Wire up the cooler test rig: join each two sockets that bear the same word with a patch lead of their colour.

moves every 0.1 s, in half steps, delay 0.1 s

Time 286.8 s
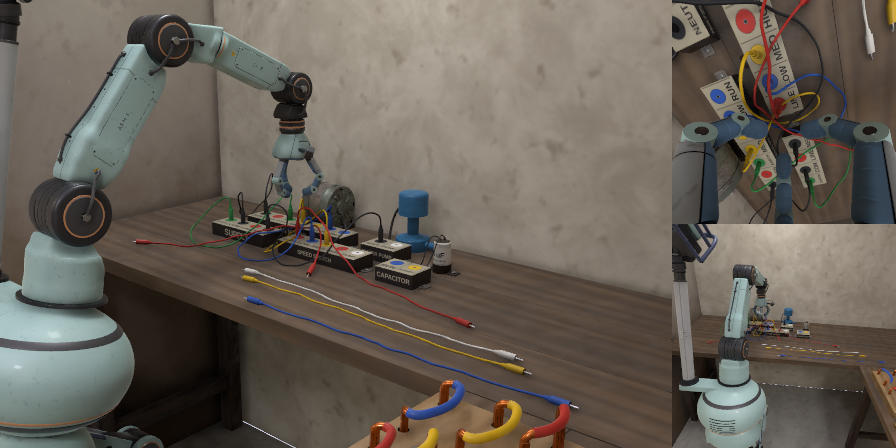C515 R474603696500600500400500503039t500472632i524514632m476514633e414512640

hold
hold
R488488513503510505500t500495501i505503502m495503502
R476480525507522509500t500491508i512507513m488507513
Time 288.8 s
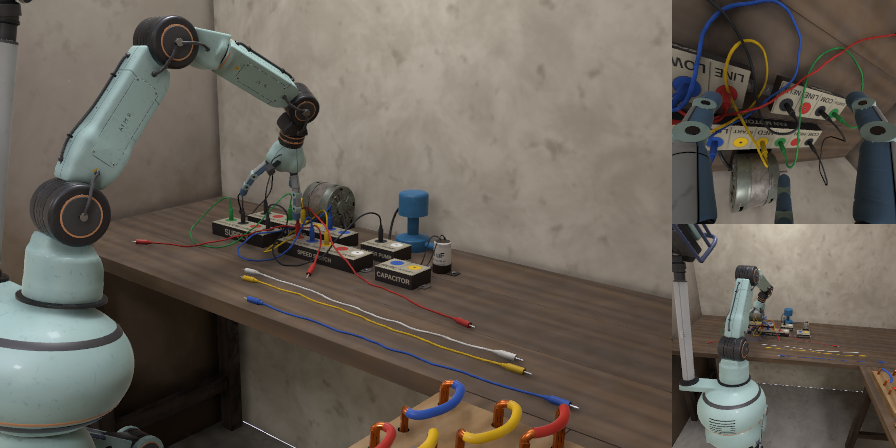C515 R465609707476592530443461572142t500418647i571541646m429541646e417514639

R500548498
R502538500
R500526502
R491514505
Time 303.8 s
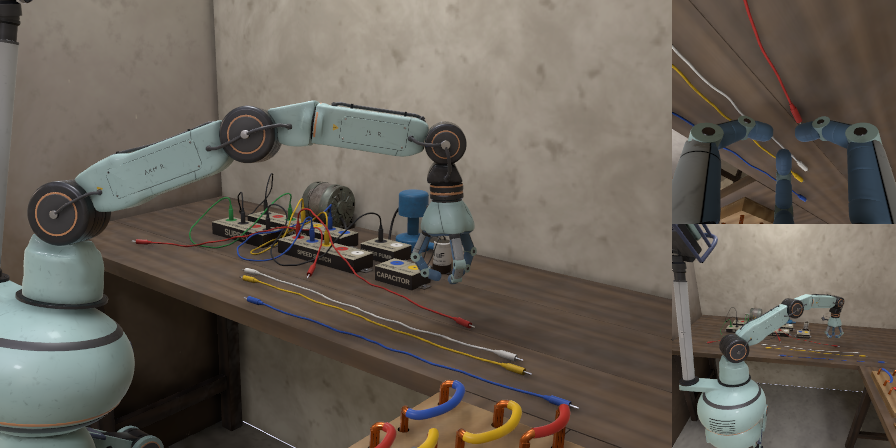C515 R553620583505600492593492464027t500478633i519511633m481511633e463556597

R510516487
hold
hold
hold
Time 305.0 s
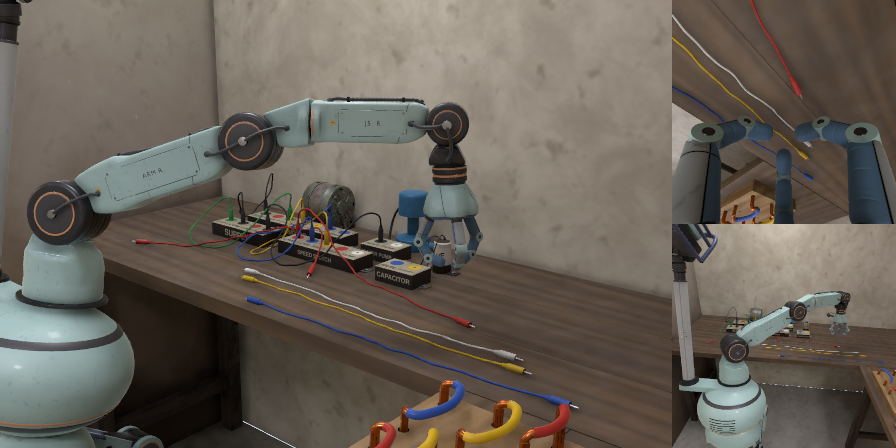C515 R552607575506599492591491460027t500478633i519511633m481511633e462554593

R484444484
R489466488
R497488495
hold
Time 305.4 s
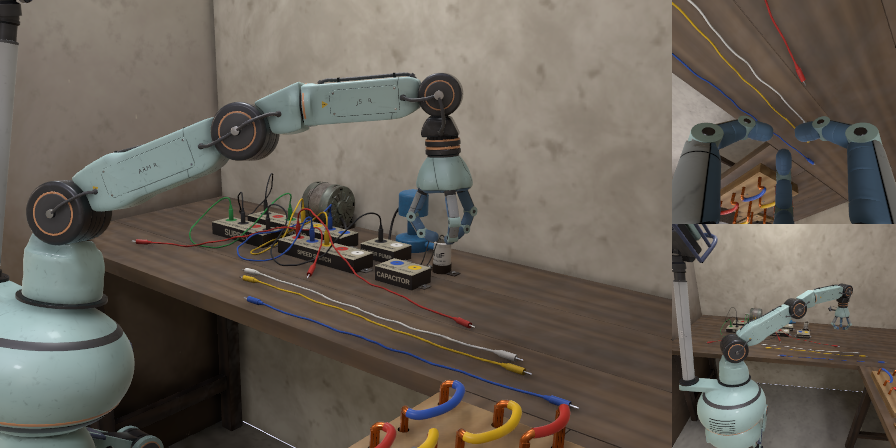C515 R548596571506599492591491460027t500478633i519511633m481511633e460550591

hold
B499499500
B495495500
B486487500
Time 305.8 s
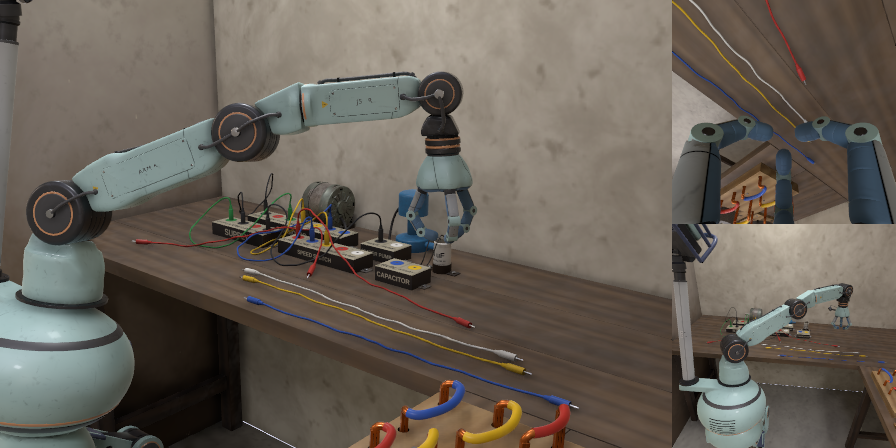C515 R548596571506599492591491460027t500478633i519511633m481511633e461551590

B477479499
B471474499
B469472499
B472474499
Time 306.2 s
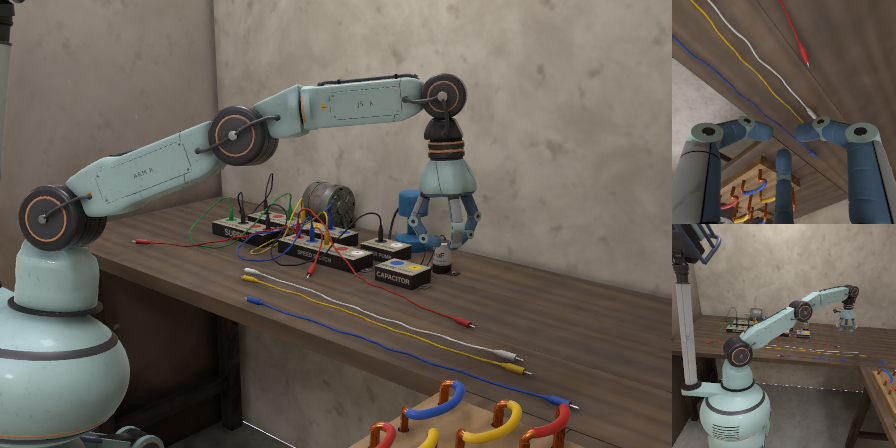C515 R548596559506599491591491460027t500478633i519511633m481511633e461551578

B478479499
B487487500
hold
hold
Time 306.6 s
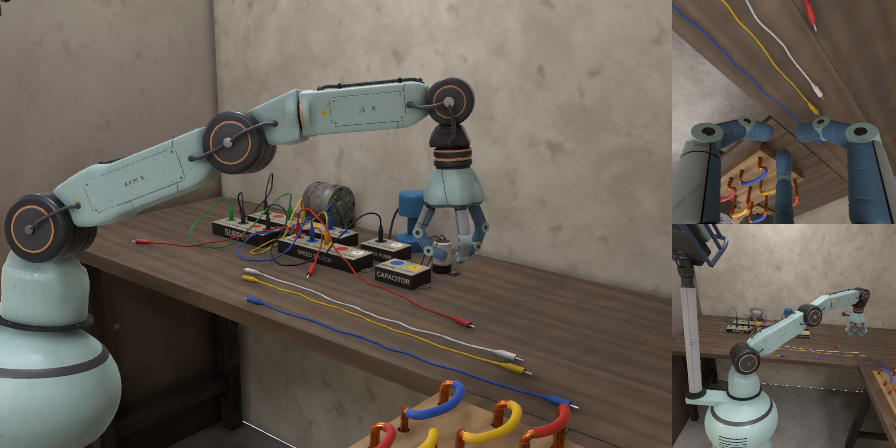C515 R549596544506600492591492460027t500478633i519511633m481511633e461551564

hold
hold
hold
hold
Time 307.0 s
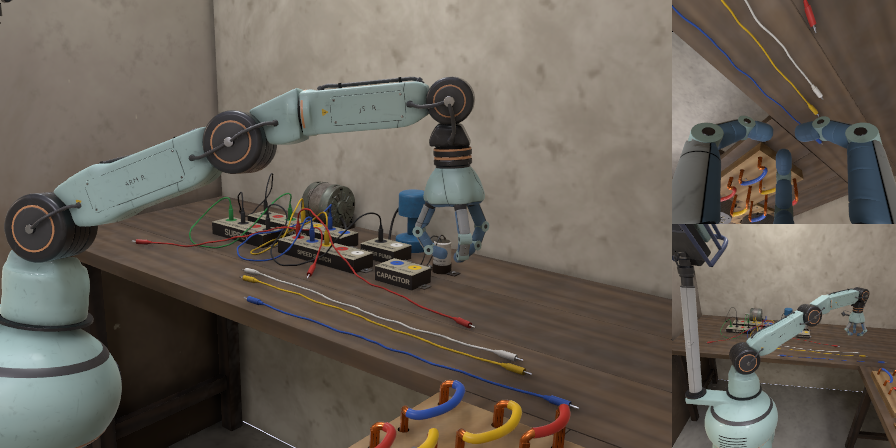C515 R549596546506599492591491460027t500478633i519511633m481511633e461551565

R505518521
R512536542
R516548561
R518558571
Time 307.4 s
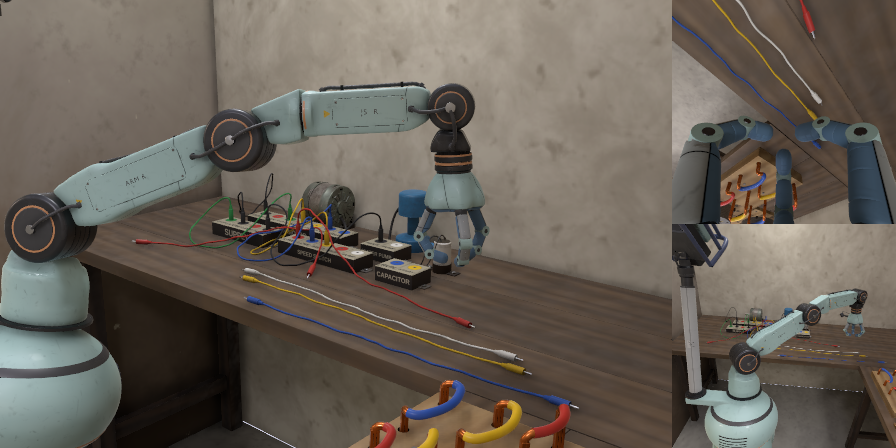C515 R550600550506599491591491460027t500478633i519511633m481511633e461551567

R520562575
R522566578500498498500
R521558569
R518552561500498500500
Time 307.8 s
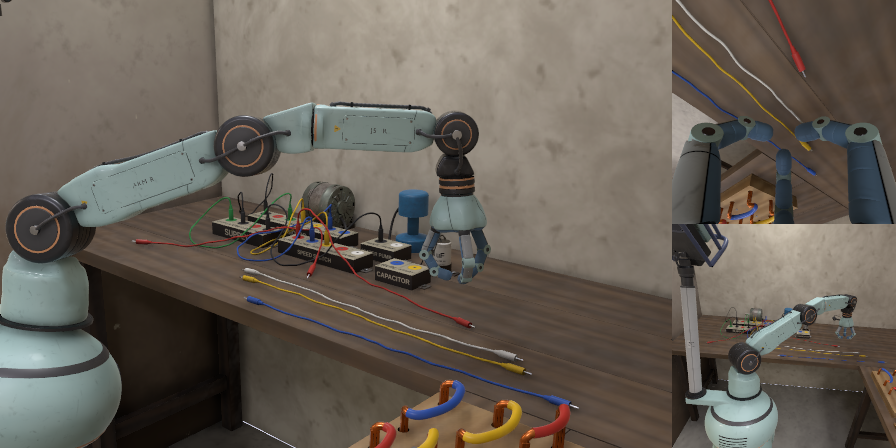C515 R554613566506599491591491460027t500478633i519511633m481511633e463555576

R513542550500498500500
R511532538
R505514519
hold
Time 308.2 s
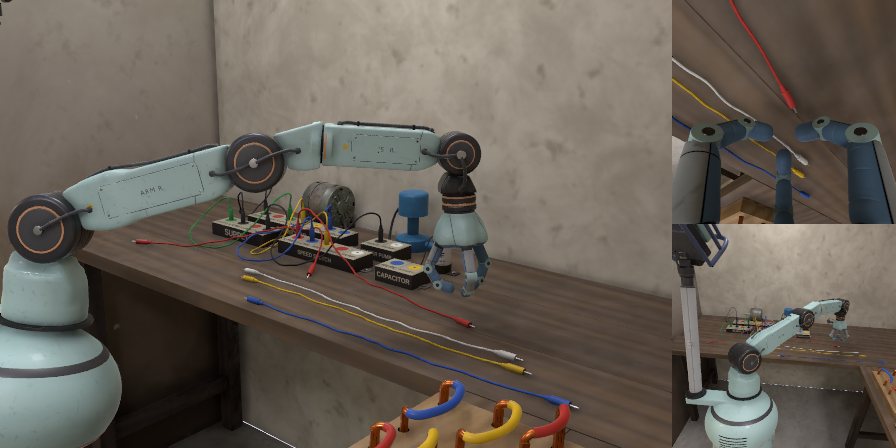C515 R557623577506599491592491461027t500478633i519511633m481511633e466563581

R500500500
hold
hold
R498526512
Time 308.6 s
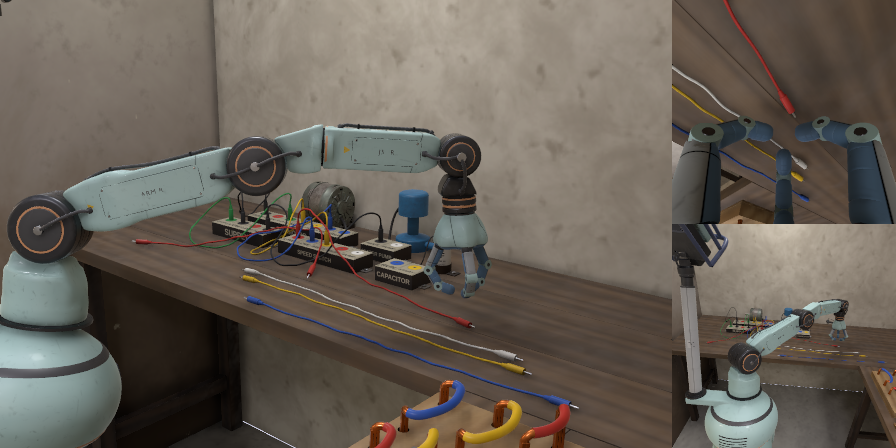C515 R557623578506599491592491461027t500478633i519511633m481511633e466564581

R497554524
R496564526
R497560520
R498548512
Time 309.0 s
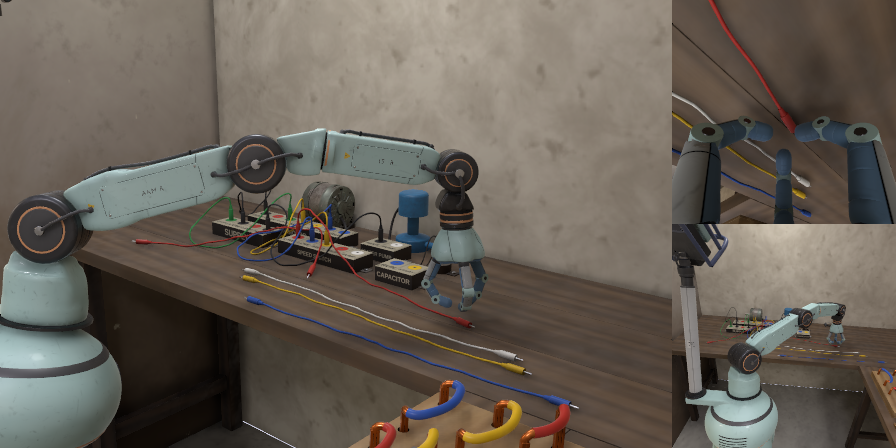C515 R557632582506599491592491461027t500478633i519511633m481511633e466563584

R499534504
R500518500
hold
Rt500499501
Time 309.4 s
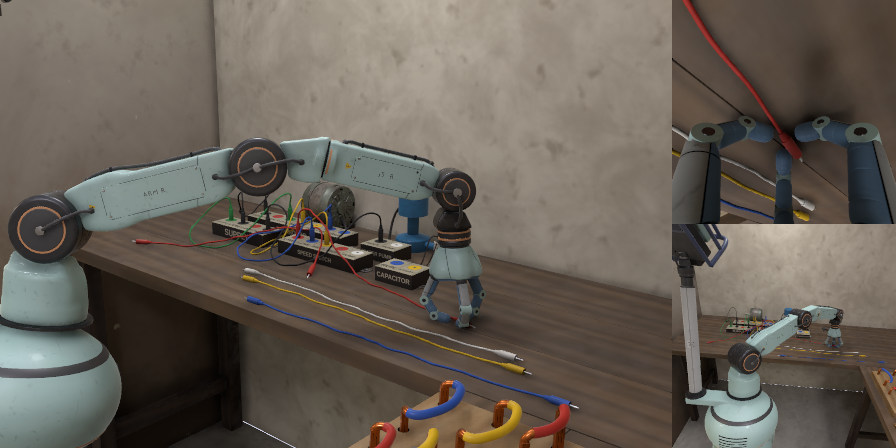C515 R556640584506599491592491461027t500479632i519511633m481511633e466565585

hold
Rt500498502i501500500
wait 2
Rt500503501i496498500m505498500
Rt500504501
Ri496498500m505498500
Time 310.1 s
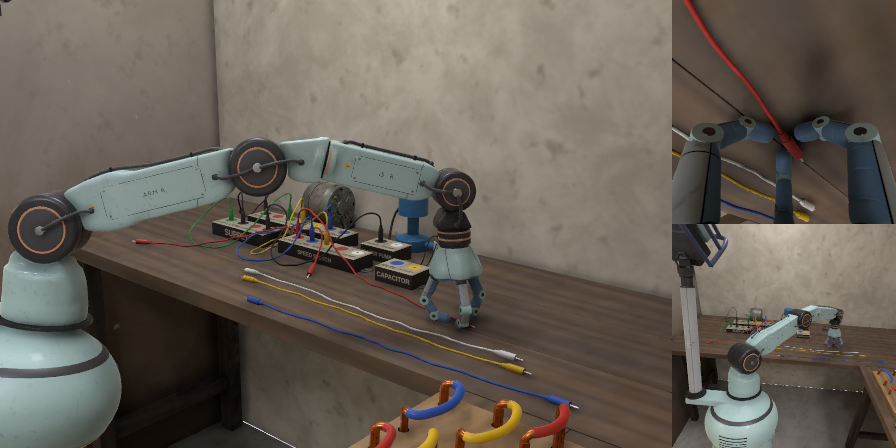C515 R556640584506599492592491461023t500481632i517510633m483510633e466565585

Rt500503501i496497500m505497500
Rt500502501i496497500
Rt500503501i501500500m500500499
Rt500503501i501501500
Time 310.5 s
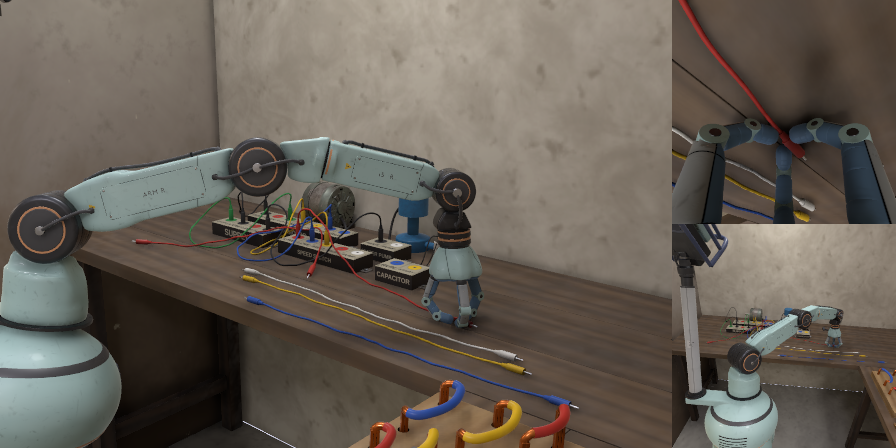C515 R556640584506599492592491461015t500485632i514507633m487507633e466565585

Rt500498501i499500500m501499499
Rt500501499i494497497m506496497
Rt500504497i489494494m511494494
Rt500507495i487493491m513493491
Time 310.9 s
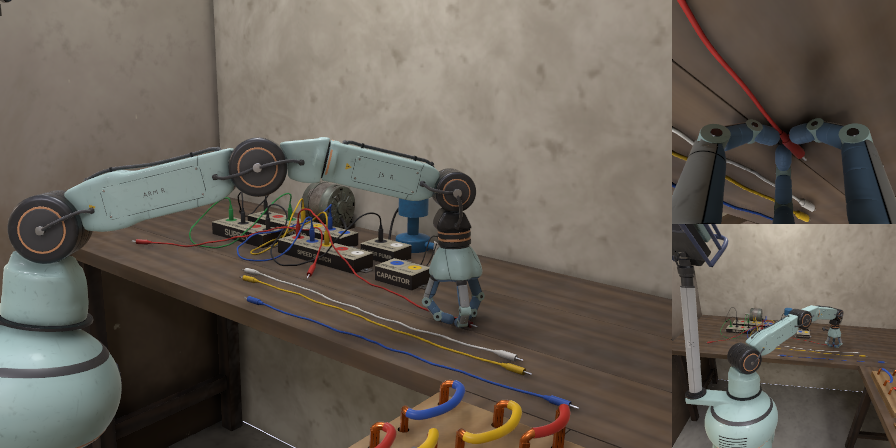C515 R556640584506599492592491461012t500486631i513507632m488506632e466565585

Rt500507496
Rm512496492
Ri488493492m511498493
hold
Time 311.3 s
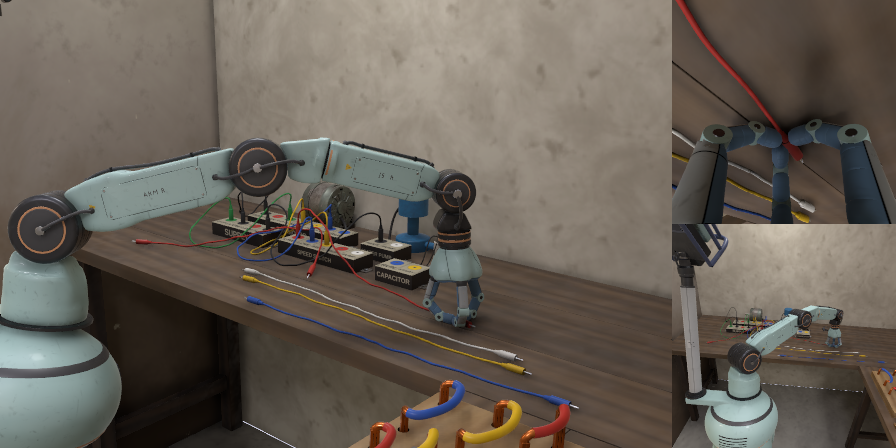C515 R556640584506599491592491461007t500489629i512507631m490501630e466565585

Rt500505497i487493492
hold
hold
R500498500m511498493
R500492500
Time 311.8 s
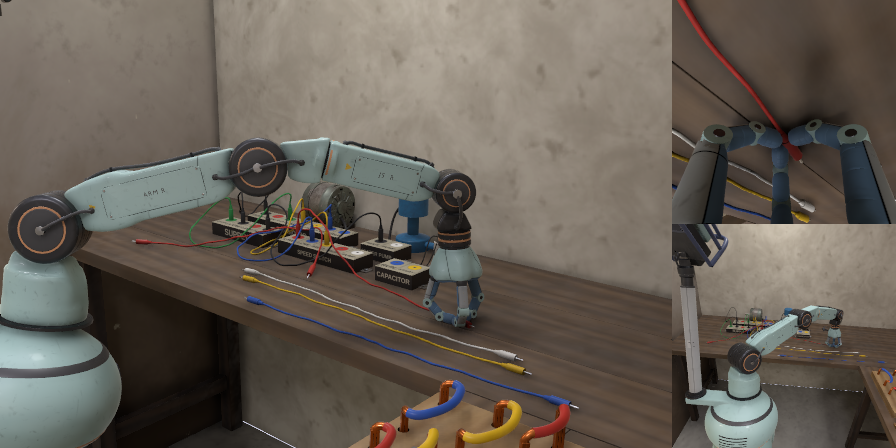C515 R556640584506599491592491461007t500489629i512507631m490501630e466565585

R500486500t500505497m512498493
R500482500
R500480500500502500500
R500480500t500505497i487492492
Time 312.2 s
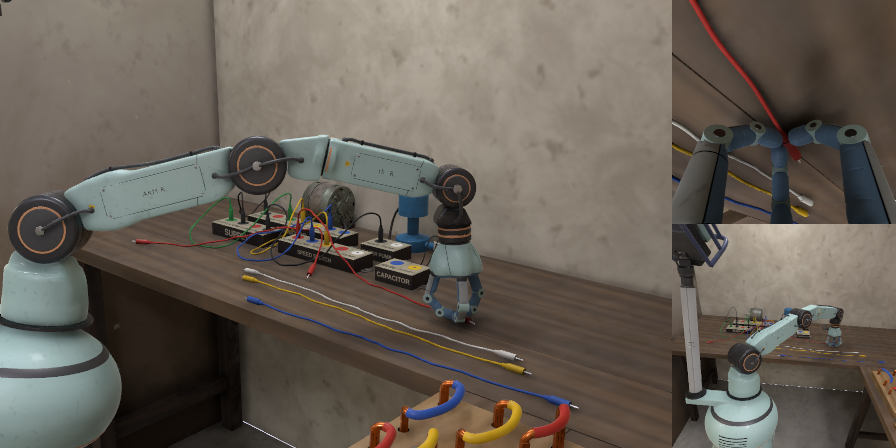C515 R556637584506599491592491461006t500490629i512508631m490500630e466564585

R500480500
R500482500
R500488500t500506497
hold
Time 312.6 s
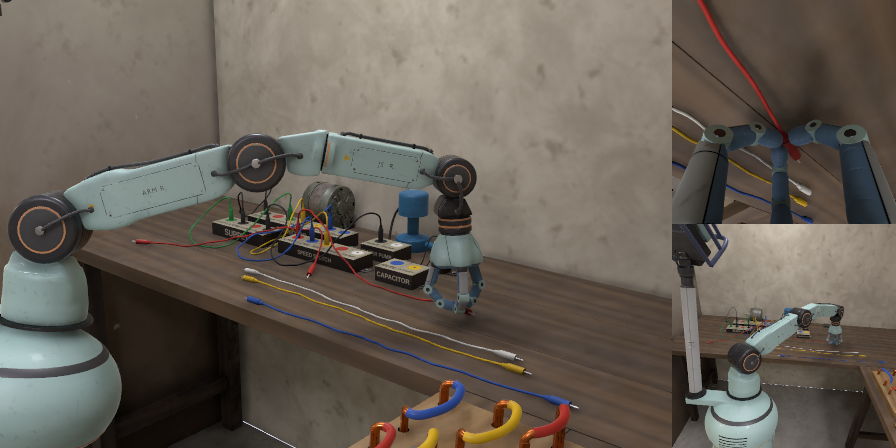C515 R556633584506599491591491461006t500490630i512508632m490500630e466563585

hold
Ri486491491m513498493
hold
Rm513498492
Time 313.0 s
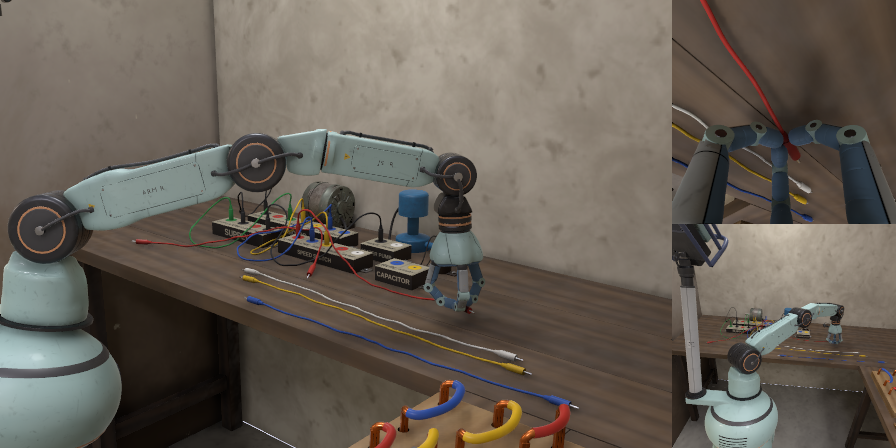C515 R556633584506599491591491461006t500490630i511508632m490500631e466563585

hold
R495488503
R491468509
R482448516502498500500
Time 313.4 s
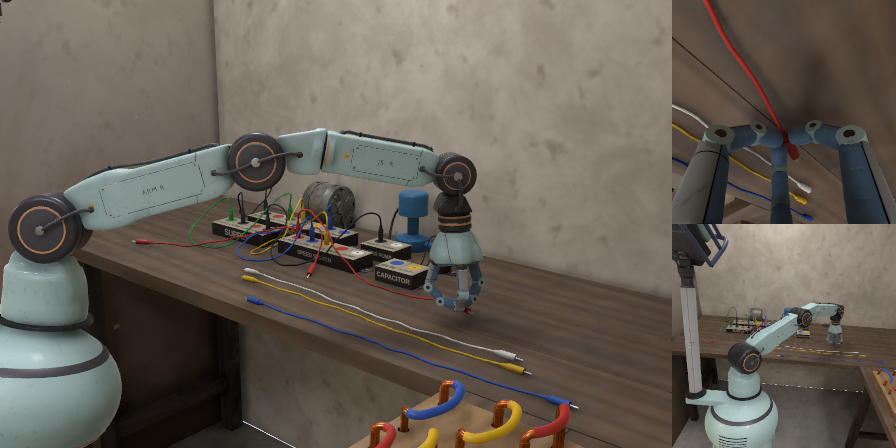C515 R556632584506599491591491461006t500490630i511508633m490499631e465562585

R470432524504498501500
R459428537508498501500
R447430547512496502500
R438442556512494502500
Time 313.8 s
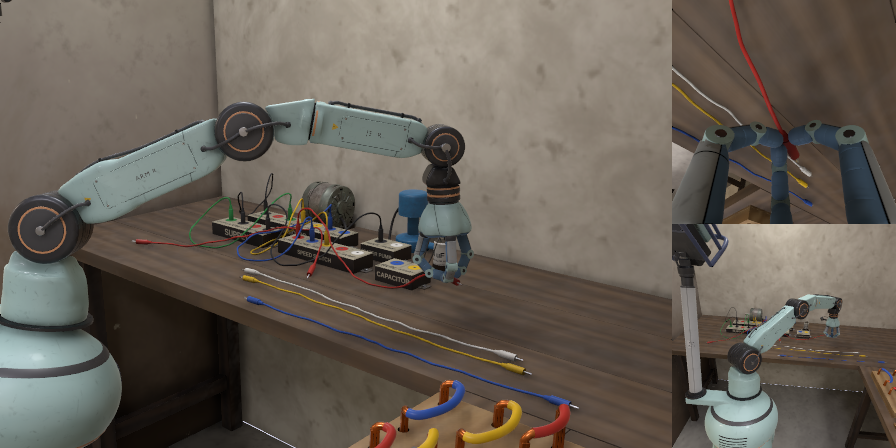C515 R550618589506600495592492461006t500490630i511508633m490499631e459547587

R431456563514496502500
R424468566516496502500
R424476566516496502500
R424478568516496504500
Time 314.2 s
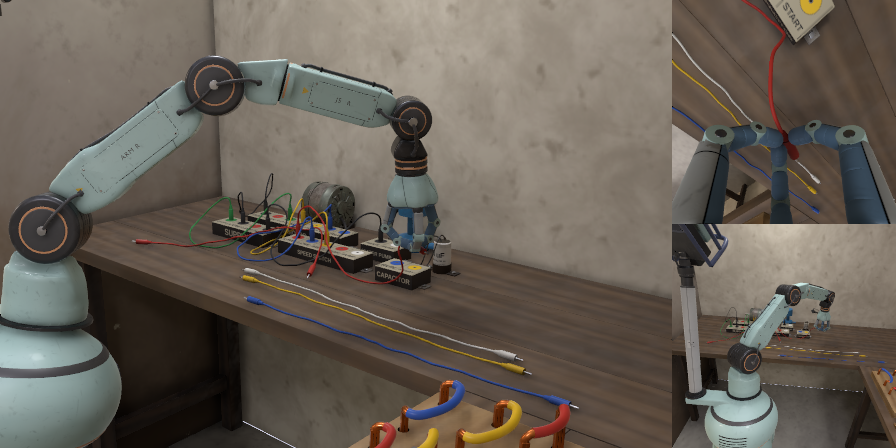C515 R535608603506600505593496464006t500490630i511508633m490499631e446529592

R424478568516496504500
R426478569516496504500
R424478568518496504500
R424478566518496504500
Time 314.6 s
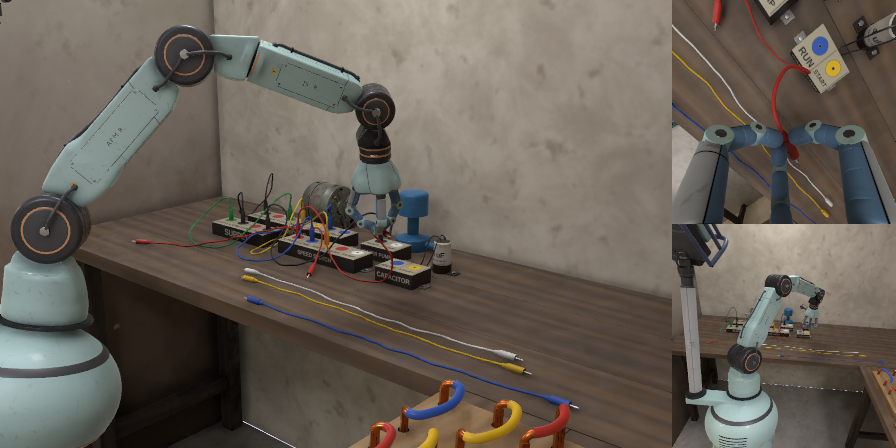C515 R518603618504599516594502467006t500490630i511508633m490499631e433517596

R424478568518496504500
R424478568517498506500
R426480567517498506500
R426478569517498506500
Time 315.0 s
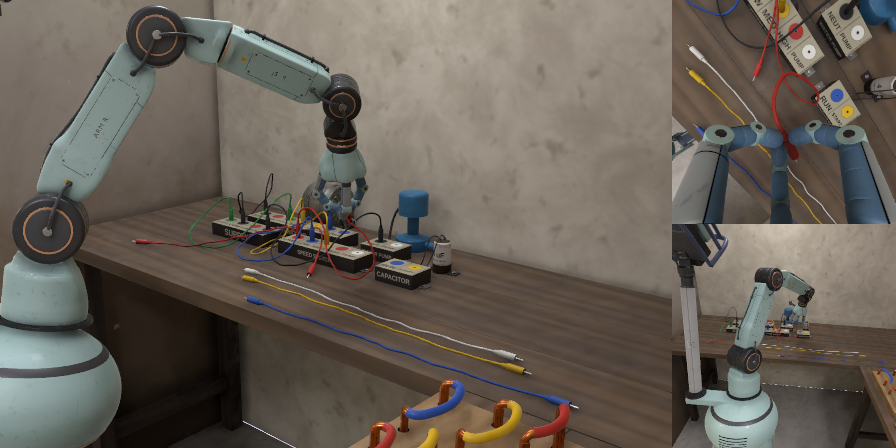C515 R501599633500596529595509470006t500490630i511508633m490499631e421509597

R426478569517500506500
R426480567517500506500
R424482568517500508500
R426486569517500508500
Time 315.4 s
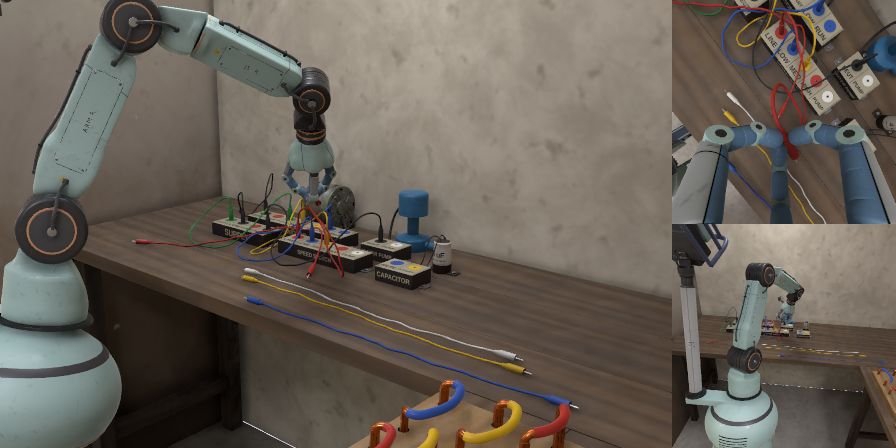C515 R485594648497591541594516471006t500490630i511508633m490499631e410504597

R426490569517500508500
R426492571517502508500
R426496571515502508500
R425498573515502508500
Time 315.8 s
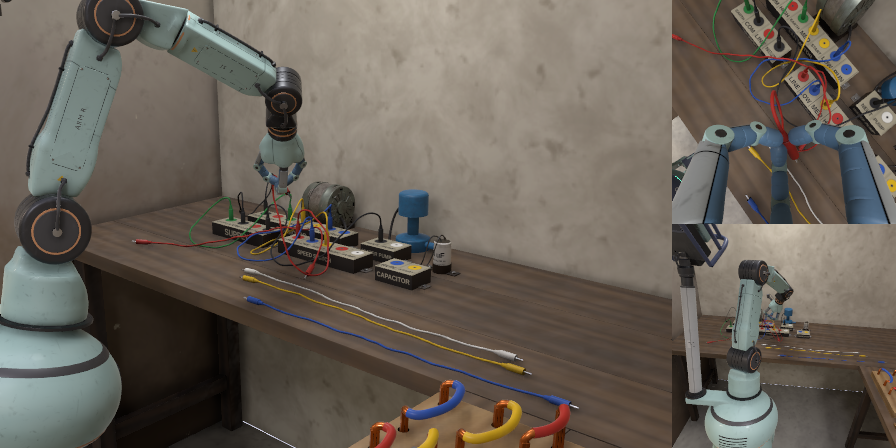C515 R468591664492585551593525473006t500490630i511508633m490499631e402501597

R428498571515504510500
R427498573515504510500
R425500573513504510500
R425500573511504510500
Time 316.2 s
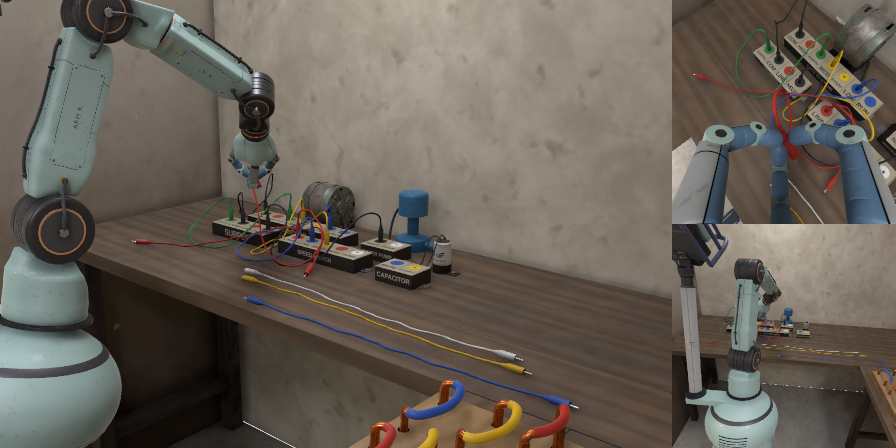C515 R451591680488579560590534474006t500490630i511508633m490499631e397500597

R427500573511504510500
R427500573511504510500
R425498573511506510500
R425498573511506510500
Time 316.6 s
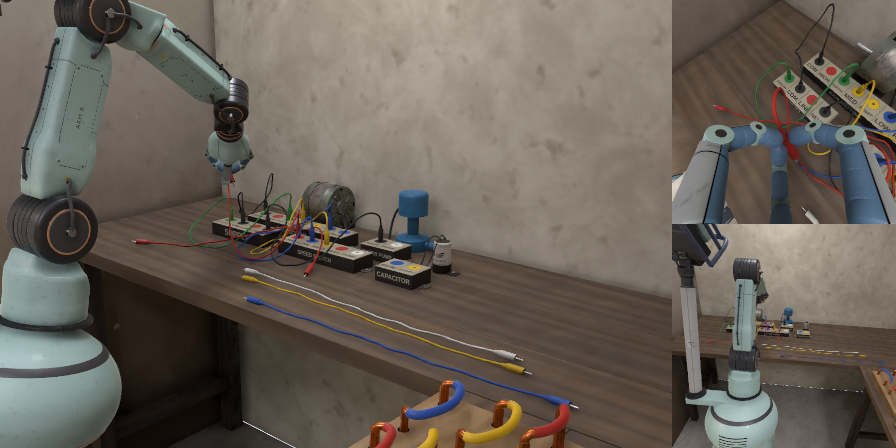C515 R435591696485573566587542473006t500490630i511508633m490499631e395500598

R427500573509506509500
R427500573507506511500
R427500573507506511500
R435500576507506509500
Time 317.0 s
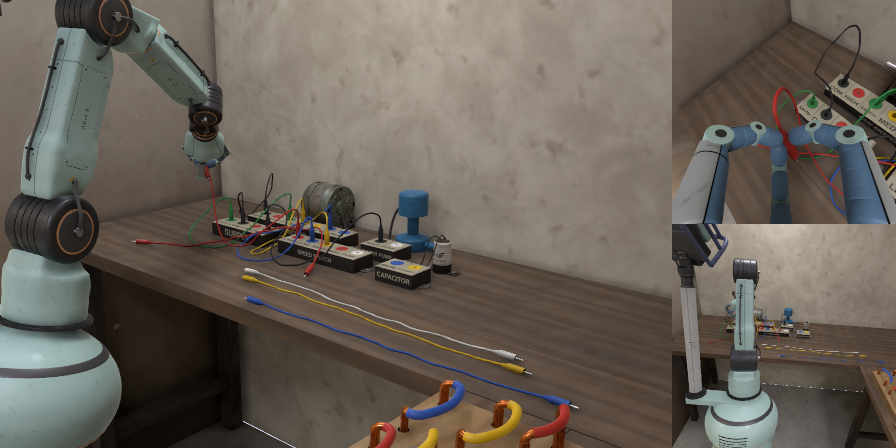C515 R418590712483568571582550472006t500490630i511508633m490499631e395501602

R450502584507506509500
R492506574505506511500
R552512548505506509500
R591514525505506509500
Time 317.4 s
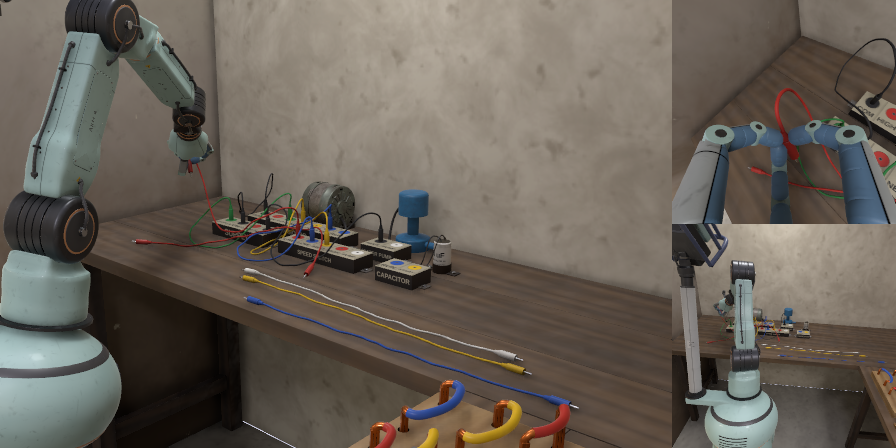C515 R408591728482564574577557470006t500490630i511508633m490499631e396504611

R604514508503504508500
R603518502503504506500
R601528502503506506500
R589546502501506506500
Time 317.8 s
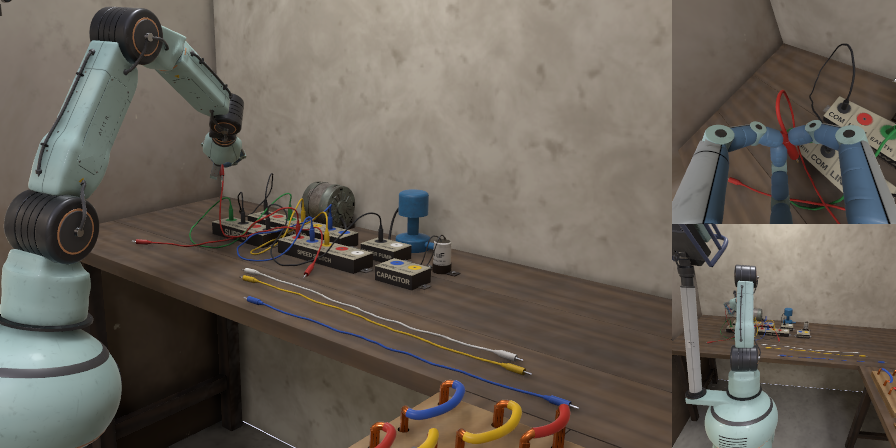C515 R429594731480561576572562469006t500490630i511508633m490499631e405510618

R572568502499506506500
R546560500501506504500
R520532499
R502506498500500500500
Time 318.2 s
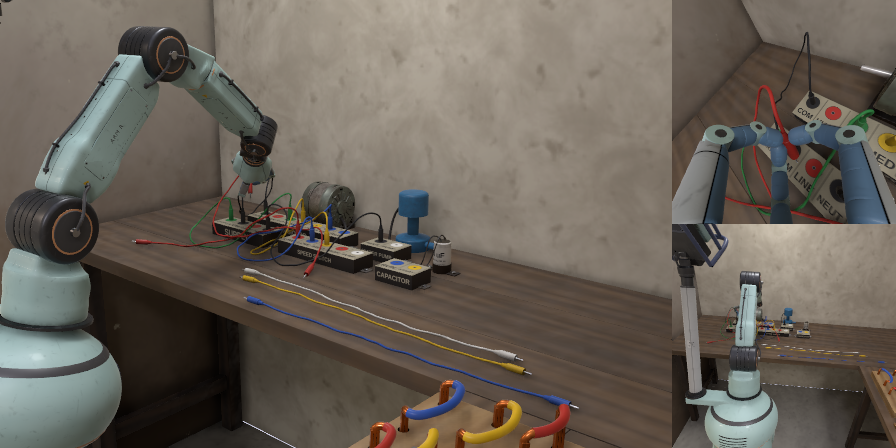C515 R445606732480560577567566466006t500490630i511508633m490499631e415519625

hold
hold
R504532501500502500500
R506562501
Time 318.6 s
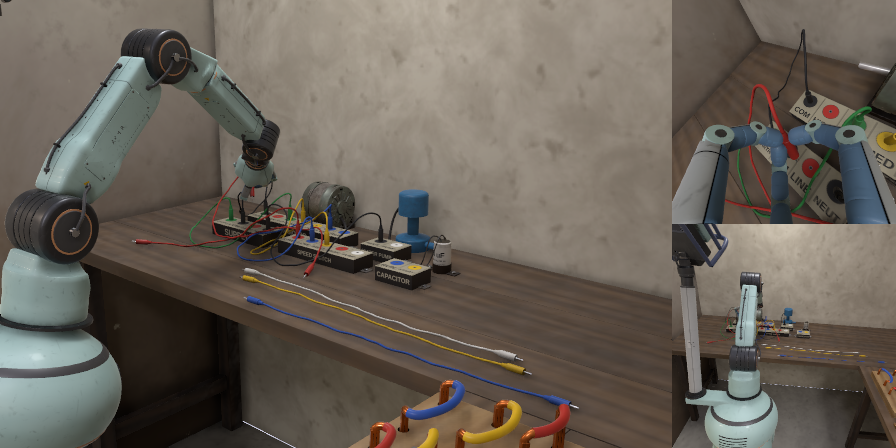C515 R445607732480560577567566466006t500490630i511508633m490499631e415519625

R504564503
R502546500
R500524498
R500506500
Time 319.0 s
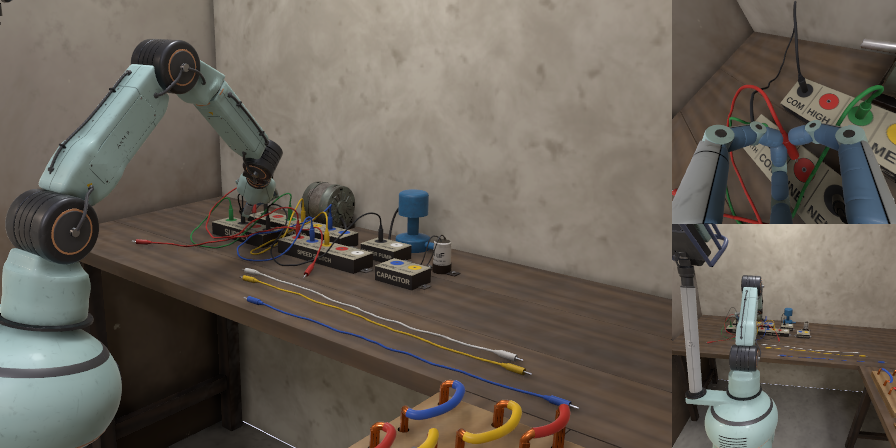C515 R446619732481560577567566466006t500490630i511508633m490499631e419525630

hold
hold
hold
R503506494500500502500
R505512493
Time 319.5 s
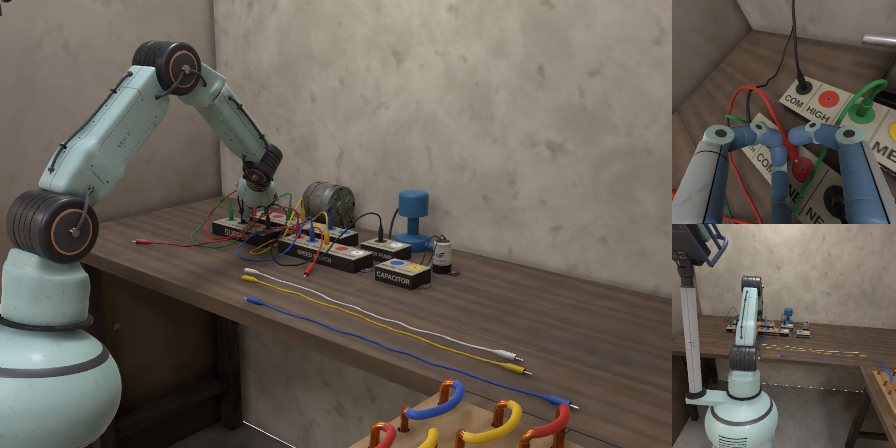C515 R446620732481560577567566465006t500490630i511508633m490499631e419525630

R504512499
R499510506
R497508510
R499506510
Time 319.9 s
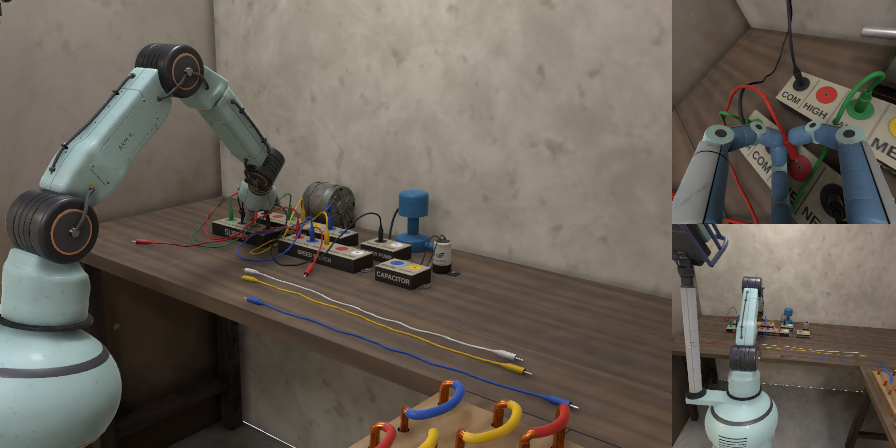C515 R447622732480560577566566465006t500490630i511508633m490499631e420527631

R501504508
Rt500507496i486491490
R500502500
hold
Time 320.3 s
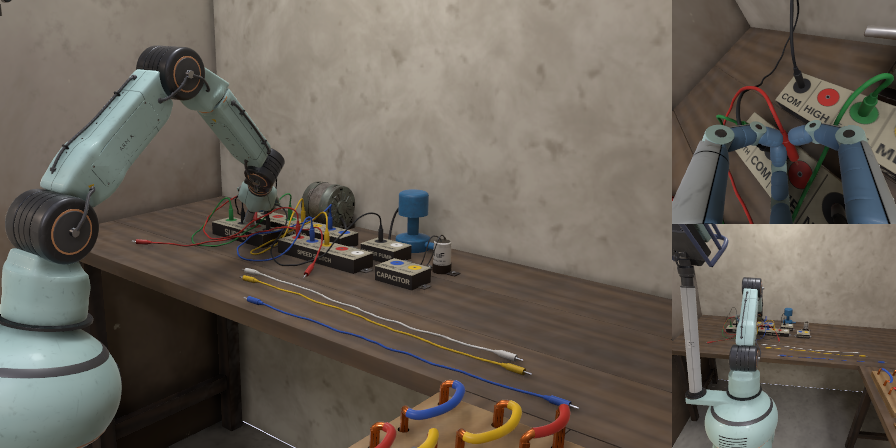C515 R446623733480560577567566465006t500490631i511508633m490499631e420528632

hold
hold
hold
R500500498
R501500494
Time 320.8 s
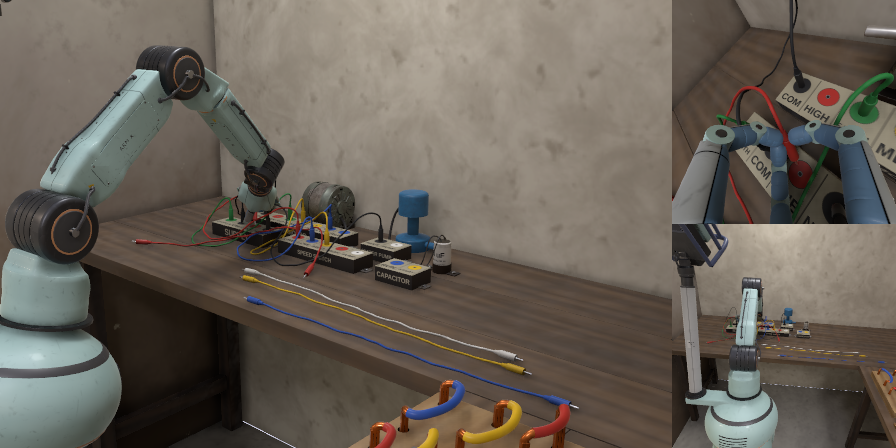C515 R446623733480560577567566465006t500490631i511508633m490499631e420528632

R501500492
R501500494
R501502494
R501502492
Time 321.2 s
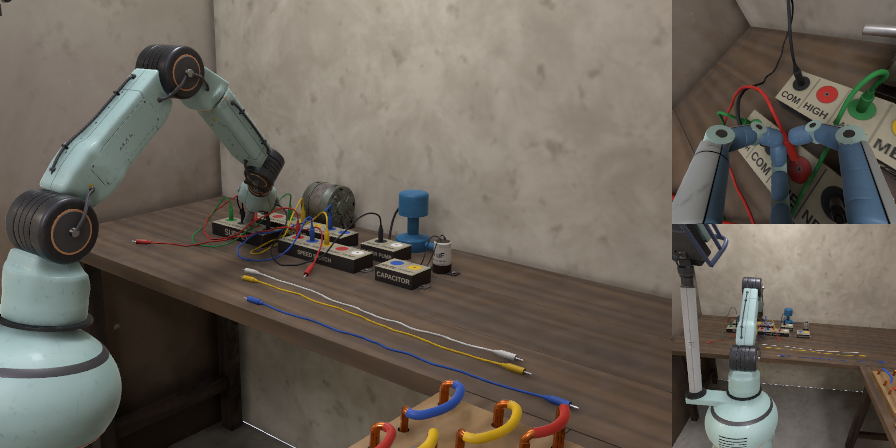C515 R447623732480560577567566465006t500490631i511508633m490499631e420527631

R501502492
R501502494
R500502498502500502500
R500504498
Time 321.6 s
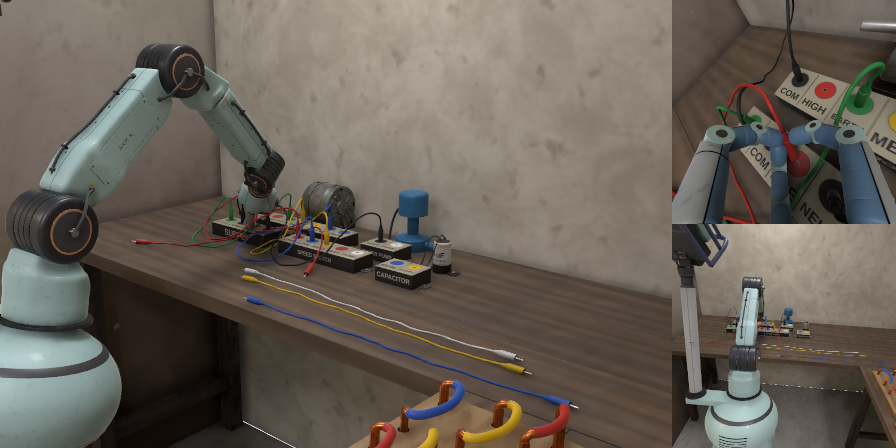C515 R447624730480560577567566465006t500491631i511508633m491499631e420527631

R501502494498500498500
R499500490497502494500
R500500486499504494500
R500500484499506494500
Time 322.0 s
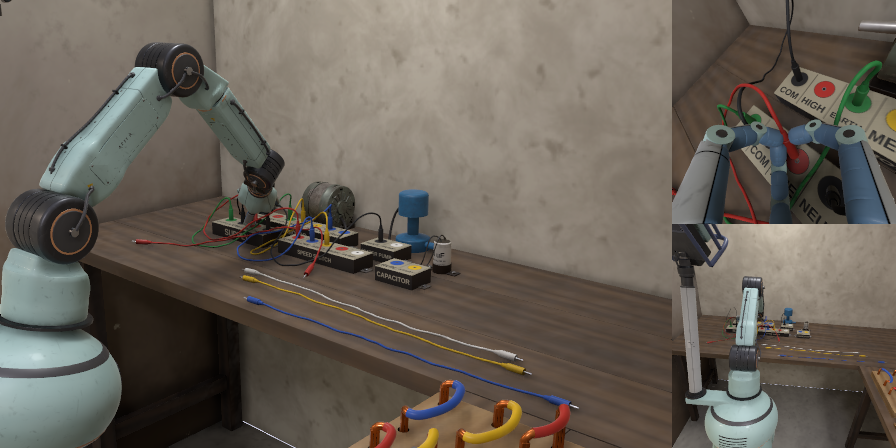C515 R447623729482561577567565465005t500491631i511508633m491498631e420526630

R502500484497506495500
R502500484497506495500
R502502484496506497500
R500504484496506497500i485490489
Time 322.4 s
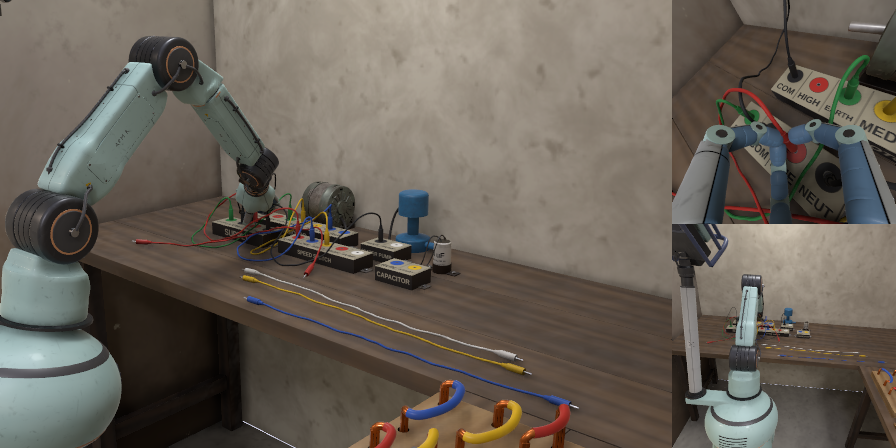C515 R447622726487562577568562461006t500491631i512508633m491498631e418523628

R502502488
R499502492498504500500
Rt500507495m513500492
R500502498
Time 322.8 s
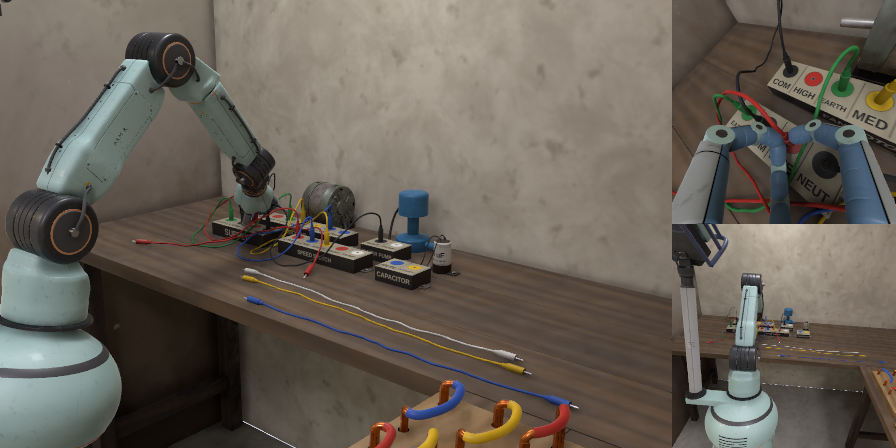C515 R448623724491563577567561458005t500491631i512508634m491498631e417521626

hold
R500502500
hold
hold
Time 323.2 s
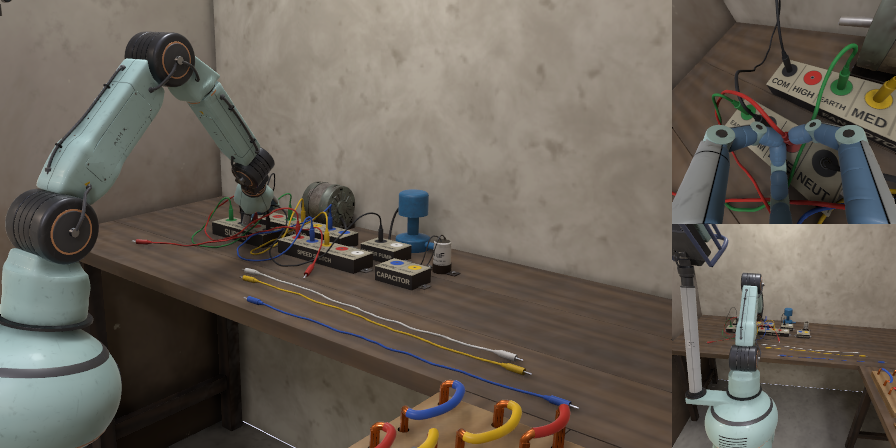C515 R448623723491564577567561458005t500491631i512508634m491498631e417521626

R498504500
R498506502
R498506502
R500508502
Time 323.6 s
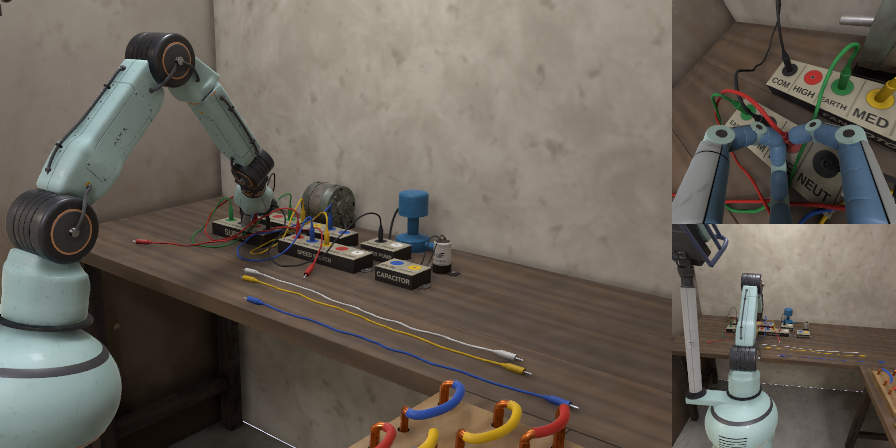C515 R448623724491564577567561458006t500491631i512507634m491498631e417521627

R500510500
R498510500
hold
hold
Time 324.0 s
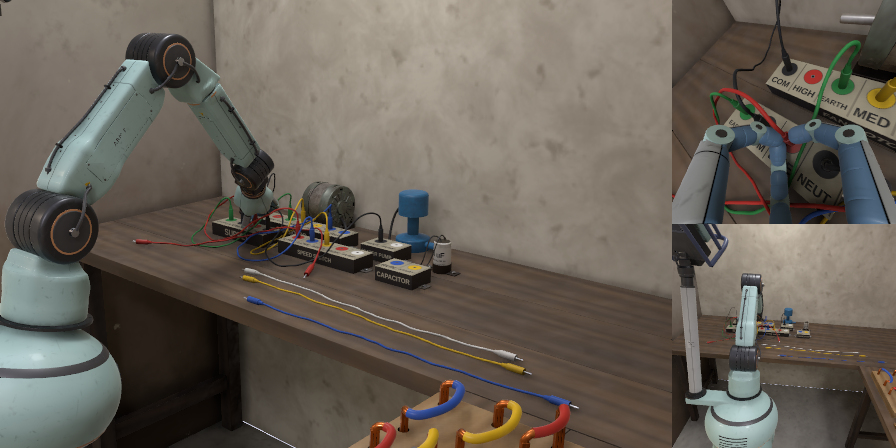C515 R447624724491563577567561458006t500490631i512507634m491498630e417521627

R500508500
hold
Rm511497492
Rt500505497i488493491m507499495
